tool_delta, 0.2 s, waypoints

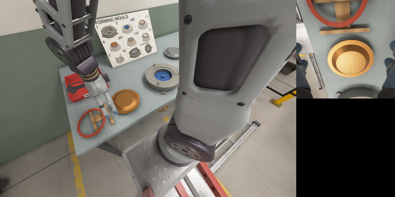R -198 385 261, 0 100 1, -51 -1 86, 126, tips 18 -86 139, 18 87 139, -18 86 139, -18 -86 139. Base. Camera 490, 0 82 57, 100 0 0

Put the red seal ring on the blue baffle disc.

R591484520500501498500i500500500m500501500r500500500
